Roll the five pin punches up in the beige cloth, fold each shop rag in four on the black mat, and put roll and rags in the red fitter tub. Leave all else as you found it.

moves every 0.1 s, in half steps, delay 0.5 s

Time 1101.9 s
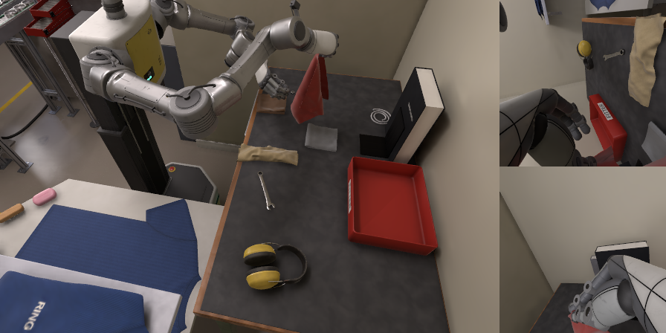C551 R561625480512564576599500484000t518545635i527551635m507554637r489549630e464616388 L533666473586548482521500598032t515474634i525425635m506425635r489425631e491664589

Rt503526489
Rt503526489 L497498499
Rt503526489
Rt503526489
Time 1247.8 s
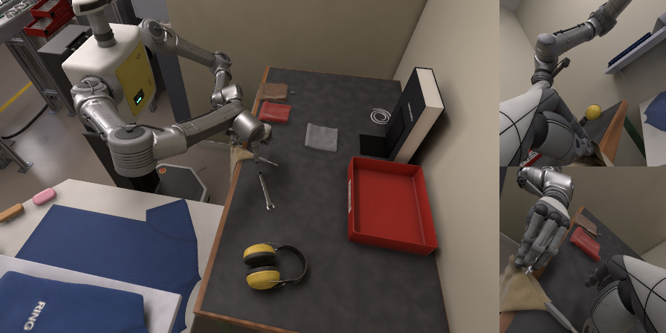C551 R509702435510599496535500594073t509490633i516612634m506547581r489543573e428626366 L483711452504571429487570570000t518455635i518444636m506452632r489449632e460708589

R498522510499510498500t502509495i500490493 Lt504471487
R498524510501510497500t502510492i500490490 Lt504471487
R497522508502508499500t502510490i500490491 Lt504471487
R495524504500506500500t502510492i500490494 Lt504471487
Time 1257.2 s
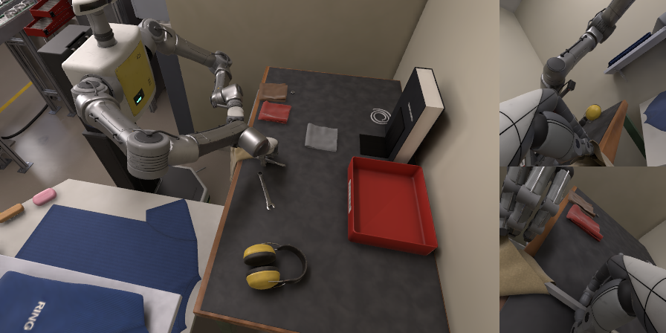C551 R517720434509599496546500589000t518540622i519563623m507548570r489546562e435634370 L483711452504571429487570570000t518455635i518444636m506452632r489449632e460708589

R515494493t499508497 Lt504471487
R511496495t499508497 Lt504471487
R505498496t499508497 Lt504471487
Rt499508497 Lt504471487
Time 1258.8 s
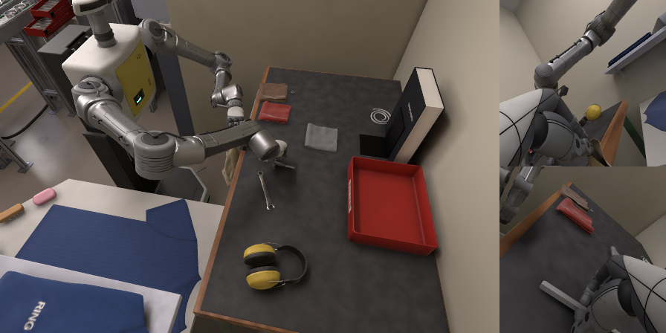C551 R524719430509599496546500589000t518541623i519563623m507548568r489546560e437637372 L483711452504571429487570570000t518455635i518444636m506452632r489449632e460708589

Rt499508496 Lt504471487
Rt499508496 Lt504471487
Rt499508497 Lt504471487
Rt499508497 Lt504471487
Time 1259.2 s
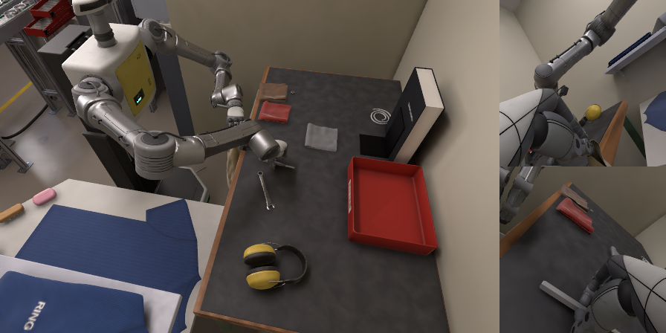C551 R524719430509599496546500589000t518541623i519563623m507548568r489546560e437637372 L483711452504571429487570570000t518455635i518444636m506452632r489449632e460708589

Rt499508497 Lt504471487
Rt499508497 Lt504471487
Rt499508497 Lt504471487
Rt499508497 Lt504471487
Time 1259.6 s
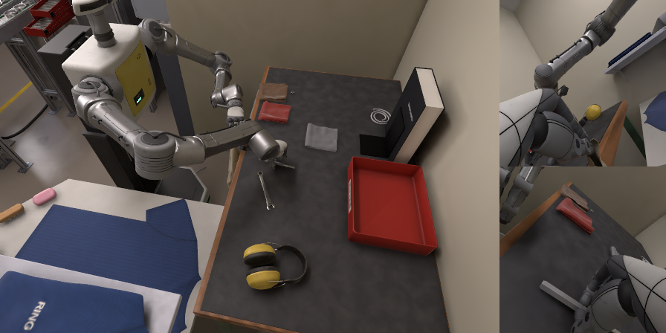C551 R524719430509599496546500589000t518541622i519563623m507548568r489546560e437637372 L483711452504571429487570570000t518455635i518444636m506452632r489449632e460708589

Rt499508497 Lt504471487
Rt499508496 Lt504471487
Rt498508496 Lt504471487
Rt498508496 Lt504471487
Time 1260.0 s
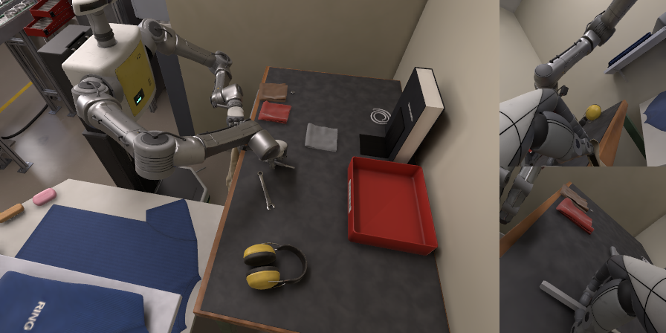C551 R524719430509599496546500589000t518541623i519563623m507548568r489546560e437637372 L483711452504571429487570570000t518455635i518444636m506452632r489449632e460708589

Rt498508497 Lt504471487
Rt498508497 Lt504471487
Rt498508497 Lt504471487
Rt498508497 Lt504471487
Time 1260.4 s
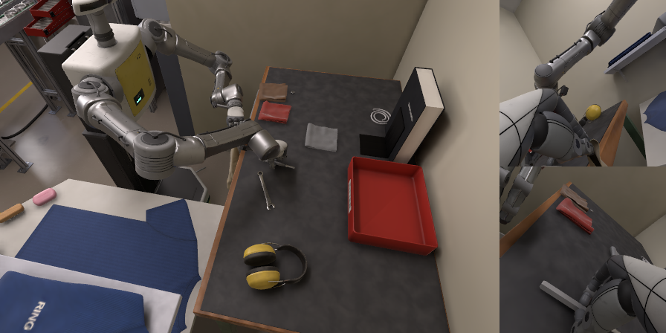C551 R524719430509599496546500589000t518541623i519563623m507548568r489546560e437637372 L483711452504571429487570570000t518455635i518444636m506452632r489449632e460708589

Rt498508497 Lt504471487
Rt498508496 Lt504471487
Rt498508496 Lt504471487
Rt498508496 Lt504471487
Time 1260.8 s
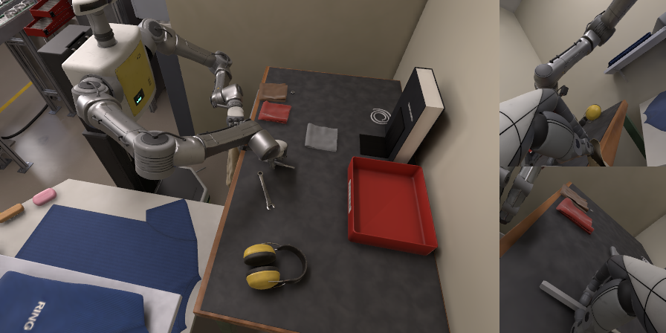C551 R524719430509599496546500589000t518541623i519563623m507548568r489546560e437637372 L483711452504571429487570570000t518455635i518444636m506452632r489449632e460708589

Rt498508497 Lt504471487
R501496502t498508497 L496496502t504471487
R503496501500504500500t498508497 L497488503t504471487
R505496502500506500500t498508497 L497480508t504471487
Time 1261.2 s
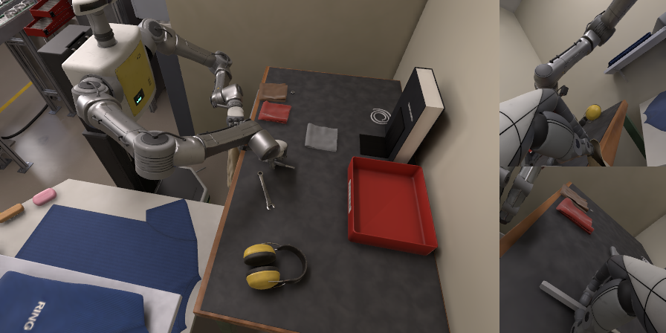C551 R524719430509599496546500589000t518541622i519563623m507548568r489546560e437637372 L483711452504571429487570570000t518455635i518444636m506452632r489449632e460708589

R507496501500508500500t498508496 L496472511t504471487
R511496499501510502500t498508496 L497466512500498500500t504471487
R513494500501512502500t498508496 L497456512t504471487
R516494501501514502500t498508497 L498452514499498498500t504471487
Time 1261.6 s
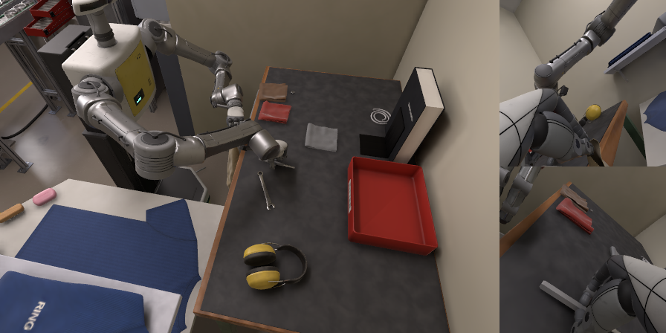C551 R525719430509599496546500589000t518541623i519563623m507548568r489546560e437637372 L483710452504571429487570570000t518455635i518444636m506452632r489449632e460708589

R517494499501514502500t498508497 L498450514t504471487
R517494499501514502500t498508497 L499452516500498500500t504471487
R517494499501516502500t498508497 L499452516t504471487
R518496501501516502500t498508497e515494519 L500452513500498500500t504471487
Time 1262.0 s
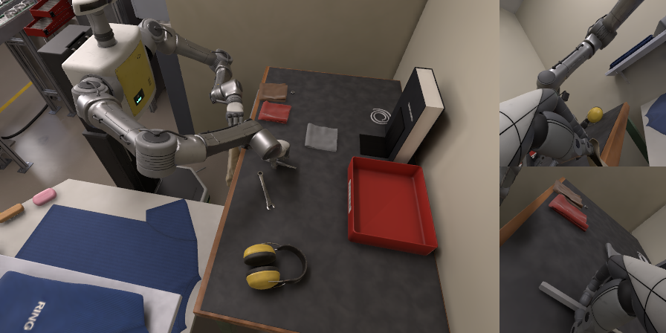C551 R527719430508600496552500585000t518541622i519563623m507548568r489546560e439636374 L483704454504571429486570570000t518455635i518444636m506452632r489449632e462705591

R516496501503516501500t498508497e515492519 L500452515500496500500t504471487
R515496500503516501500t498508497 L500452515t504471487
R515496500501516502500t498508496 L501450513500498500500t504471487
R515496500500516500500t498508496 L504450514500498500500t504471487
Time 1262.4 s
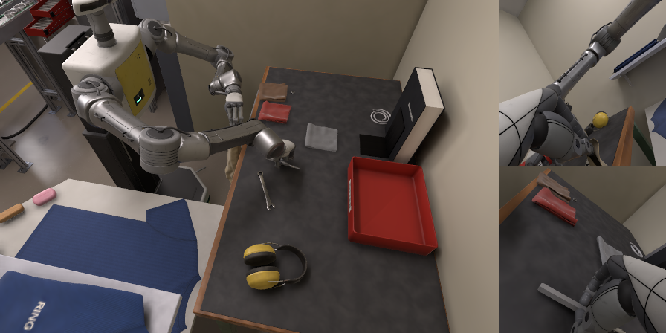C551 R532718429505600496561500579000t518541622i519563623m507548568r489546560e441635376 L483694457505571429485571569000t518455635i518444636m506452632r489449632e464700594

R516496497502516499500t498508496 L505450515498496501500t504471487
R515496500502516499500t497508497 L507450515t504471487
R515498500500518500500t497508497 L506450513500496500500t504471487
R515498500500518500500t497508497 L506450513t504471487
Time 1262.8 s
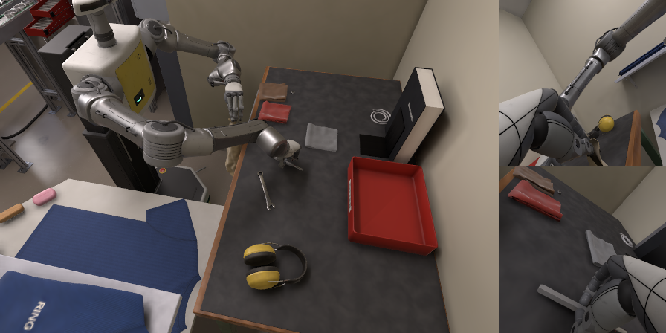C551 R536718429502600497571500570000t518541622i519563623m507548568r489546560e443633380 L484682461507571430484570569000t518455635i518444636m506452632r489449632e467694596

R514496498501518502500t497508497 L508452514499496498500t504471487
R514496498503518501500t497508497 L510452513499496498500t504471487
R513498500502520499500t497508497 L509454511500496500500t504471487
R513498500502520499500t497508497 L509454511500496500500t504471487
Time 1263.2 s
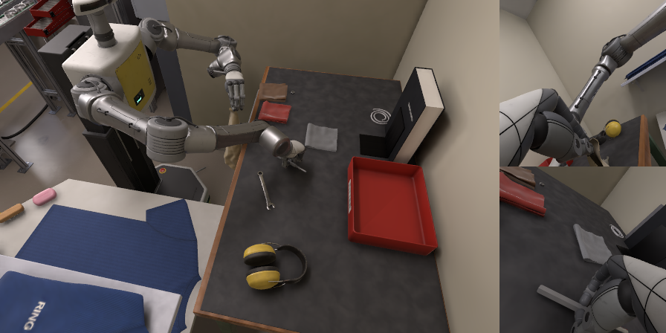C551 R540718429502600498578500562000t518541622i519563623m507548568r489546560e445632382 L486673463508570429482571568000t518455635i518444636m506452632r489449632e469687598

R514496498502518499500t497508496e514496522 L508456512500494500500t504471487
R514496498502518499500t497508496 L508456512500494500500t504471487
R515496500500520500500t497508496 L508456512500496500500t504471487
R514498498500520500500t497508497 L510456513500496500500t504471487
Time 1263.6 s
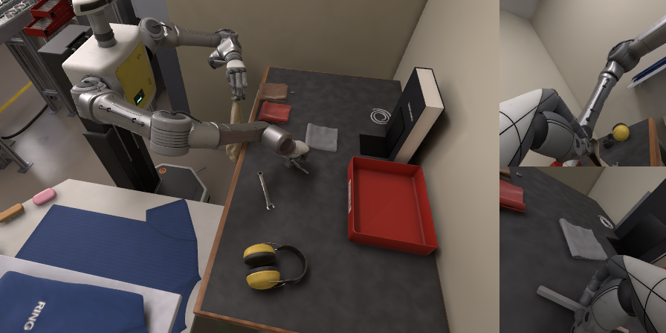C551 R543718428500600499586500550000t518541622i519563623m507548568r489546560e447630386 L488663466510570430481571568000t518455635i518444636m506452632r489449632e472679599

R514498498502520499500t497508497 L512454512499494498500t504471487
R514498498502520499500t497508497i501492497 L512456512499494498500t504471487
R514498498503520501500t497508497 L512456512500494500500t504471487
R514498498503520501500t497508497 L515458513t504471487
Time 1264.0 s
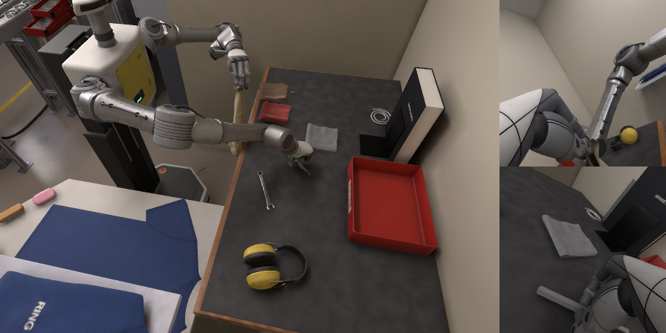C551 R547718428500600501593500537000t518541622i519563623m507548568r489546560e449629389 L491654468513570430478571567000t518455635i518444636m506452632r489449632e473672601

R514498498502520499500t497508496m500501499 L514462511500496500500t504471487e501458511
R513500499502520499500t497508496 L515464509500496500500t504471487e503464501
R513498499502520499500t497508496 L518468505500496500500t504471487e504474498
R511498499502520499500t497508496 L520472500t504471487
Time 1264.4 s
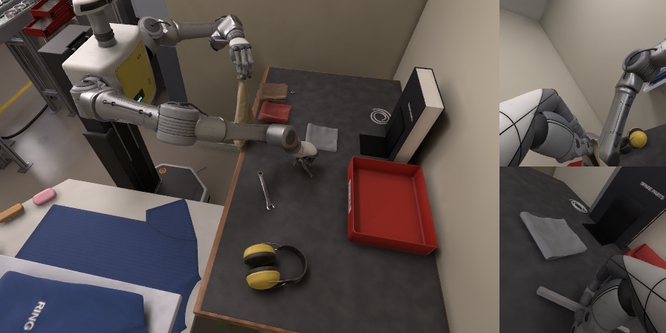C551 R551718427499600502597500523000t518541622i519563624m507548568r489546560e451630392 L494644471516570431476571566000t518455635i518444636m506452632r489449632e474664602

R511500499502520499500t497508496 L521480497500498500500t504471487
R510500498501520497500t497509497 L527482496t504471487
R508504498501520497500t497509497 L534484493499498498500t504471487
R506504499502518499500t497509497e511510519 L538486491t504471487
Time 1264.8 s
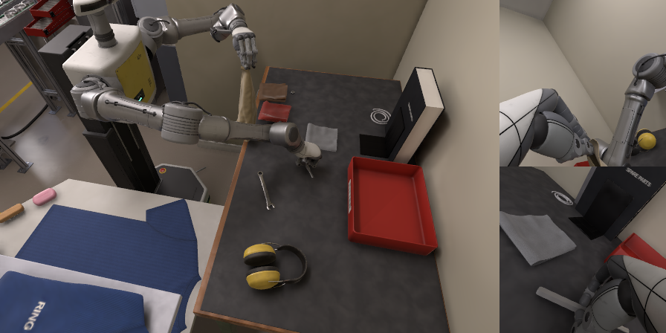C551 R555718427499600504600501508000t518541622i519562624m507549567r489546560e453631395 L498636473517570431473571566000t518455635i518444636m506452632r489449632e474656604

R506504499502514499500t497509496 L538492491t504471487
R504502498502512499500t497509496 L531494495t504471487
R500502500500508500500t497509496 L522496494t504471487
R500498500500506500500t497508496 L512496497t504471487
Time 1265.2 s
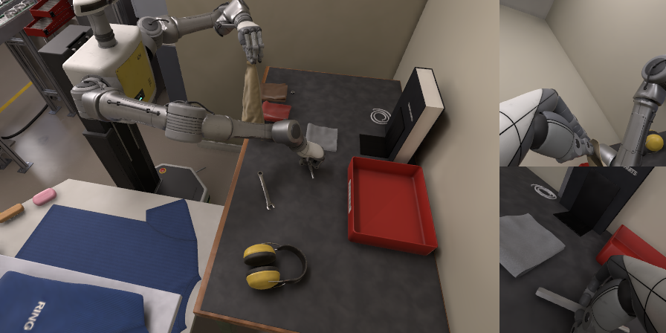C551 R558719427501600505600500492000t518540622i519562624m507549567r489546560e455633397 L504632473518571431473571565000t518455635i518444636m506452632r489449632e475652602

R497498499t497508496 Lt504471487
Rt497508496 L497498499t504471487
Rt497508497 Lt504471487
Rt497509497 Lt504471487
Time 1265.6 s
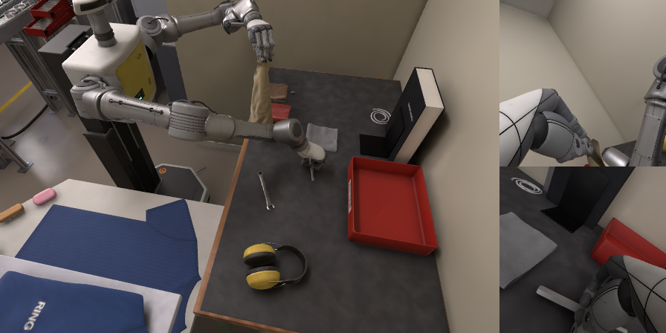C551 R560720427501600507598500482000t518541622i519562624m507549567r489546560e456634399 L512631471518570431473571565000t518455635i518444636m506452632r489449632e477650600

Rt497509497 Lt504471487
Rt497509496 Lt504471487
Rt497508496 Lt504471487
Rt497508496 Lt504471487
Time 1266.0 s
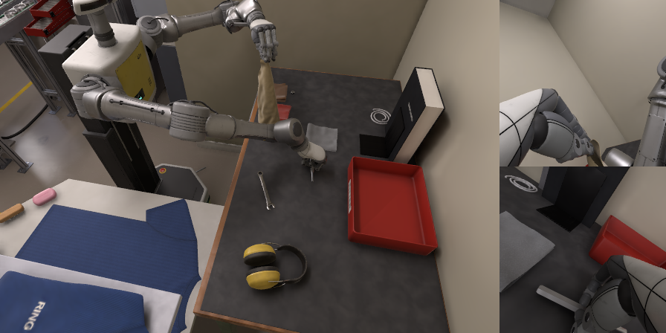C551 R560720427501600507598500480000t518540622i519562624m507549567r489546560e456634399 L514631471519570431473571565000t518455635i518444636m506452632r489449632e477650600

Rt497508496 L495498498t504471487
Rt497509497 Lt504471487
Rt497509497 Lt504471487
Rt497509497 Lt504471487
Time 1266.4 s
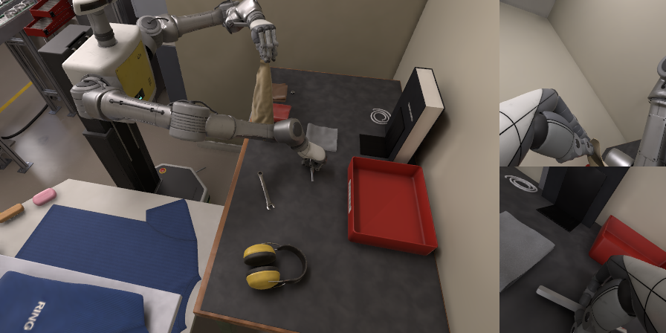C551 R560720426501600507598500480000t518540622i519562624m507549567r489546560e456634399 L514631471519570431473571565000t518455635i518444636m506452632r489449632e477650600

Rt497508496 Lt504471487
Rt497508496 Lt504471487
Rt497508496 Lt504471487
Rt497508496 Lt504471487
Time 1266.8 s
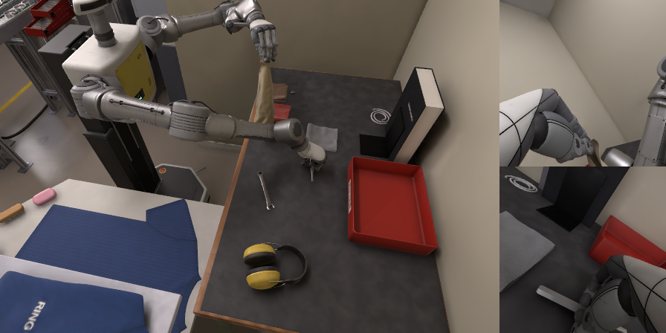C551 R560720426501600507598500480000t518540622i519562624m507549567r489546560e456634399 L513631471519570431473571565000t518455635i518444636m506452632r489449632e477650600

Rt497509497 Lt504471487
Rt497509497 Lt504471487
Rt497509497 Lt504471487
Rt497508496 Lt504471487
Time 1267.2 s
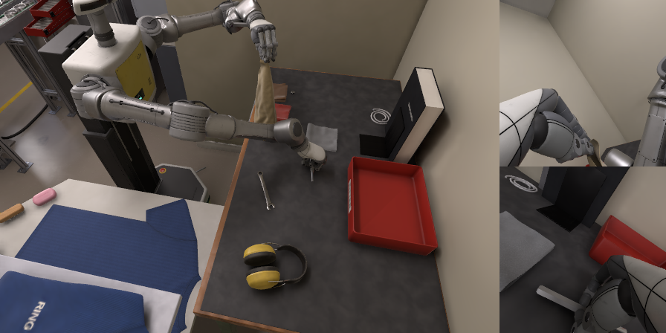C551 R560720426501600507598500480000t518540622i519562624m507549567r489546560e456634399 L513631471519570431473571565000t518455635i518444636m506452632r489449632e477650600

Rt497508496 Lt504471487
Rt497508496 Lt504471487
Rt497508496 Lt504471487
Rt497508496 Lt504471487
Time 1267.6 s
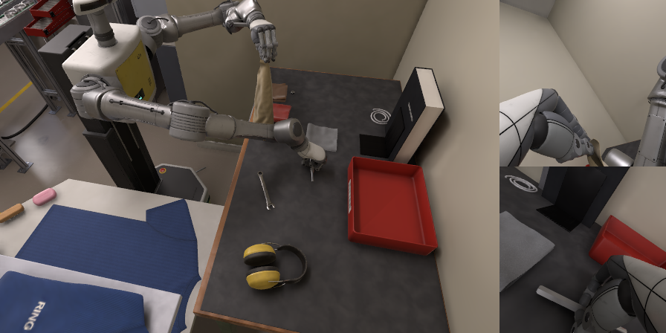C551 R560720426501600507598500480000t518541623i519562624m507549567r489546560e456634399 L513631471519570431473571565000t518455635i518444636m506452632r489449632e477650600

Rt497508497 Lt504471487
Rt497509497 Lt504471487
Rt497509497 Lt504471487
Rt497509496 Lt504471487
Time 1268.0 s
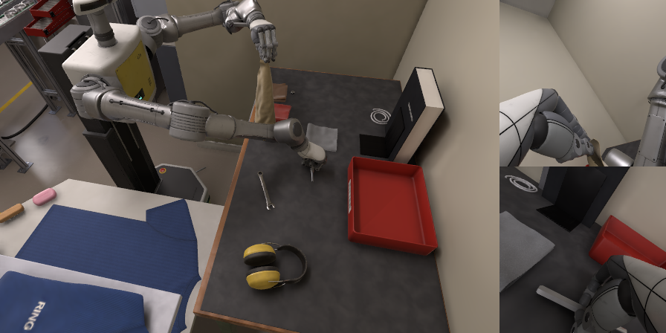C551 R560720426501600507598500480000t518540622i519562624m507549567r489546560e456634399 L513631471519570431473571565000t518455635i518444636m506452632r489449632e477650600

Rt497508496 Lt504471487
Rt497508496 Lt504471487
Rt497508497 Lt504471487
Rt497508497 Lt504471487
